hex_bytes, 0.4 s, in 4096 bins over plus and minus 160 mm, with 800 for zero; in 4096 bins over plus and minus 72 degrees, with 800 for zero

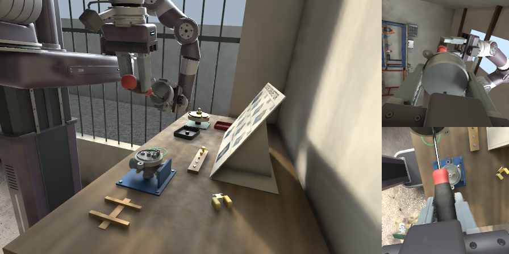R -118 61 458, 7 98 20, 96 -1 -27, 33. L -80 106 611, -26 -31 -92, 9 -95 29, 70. Base. Camera 325, 3 32 95, 100 -9 0

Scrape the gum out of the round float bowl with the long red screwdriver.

7A27297C4800800800FFF7F98028008008008005C4800800800
